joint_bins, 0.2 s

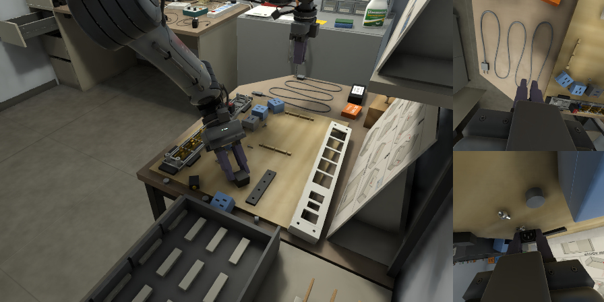R joints 43 21 -124 85 -10 -84 -25, 331 -171 31, 61 -35 -71, 50 87 0, 31. L joints -21 -5 12 115 -5 -93 -8, 301 298 143, 0 0 -100, 0 -100 0, 10. Torso joints 647. Base. Camera 594 -638 531, -41 66 -63, 86 51 -3

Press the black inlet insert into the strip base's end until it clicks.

129 126 129 127 109 128 145 0 128 128 128 128 128 128 128 27 128 128 128 128
